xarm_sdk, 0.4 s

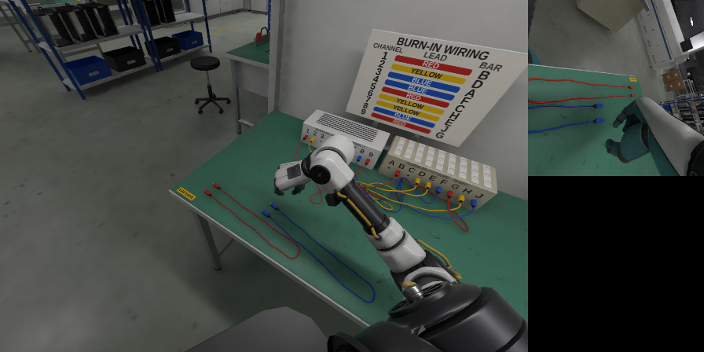R 437 -294 914, 26 -21 -94, 39 91 -10, 13, tips 15 27 124, 15 66 125, 6 43 74, -10 41 66, -21 39 59. Base. Head -25 44. Camera 87 -39 1435, 62 -30 -73, -42 -91 2
arm.set_servo_cartesian([436.6, -293.8, 914.0, -174.2, 18.6, 158.6])
arm.set_gripper_position(112)
arm.move_thumb(15.1, 27.1, 124.2)
arm.move_index(15.1, 66.1, 125.4)
arm.move_middle(6.3, 43.2, 74.5)
arm.move_ring(-9.8, 40.7, 66.0)
arm.move_little(-21.4, 39.0, 59.5)
base.move(0.0, 0.0, 0.0)
head.move(-25.0, 44.1)

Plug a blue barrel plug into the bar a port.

arm.set_servo_cartesian([434.9, -244.6, 904.0, -176.6, 30.0, 187.8])
arm.set_gripper_position(117)
arm.move_thumb(15.0, 27.4, 124.3)
arm.move_index(15.0, 65.5, 125.4)
arm.move_middle(6.3, 43.1, 74.5)
arm.move_ring(-9.9, 40.8, 65.7)
arm.move_little(-20.9, 39.1, 58.9)
base.move(-0.1, -0.1, 0.0)
head.move(-24.9, 44.1)
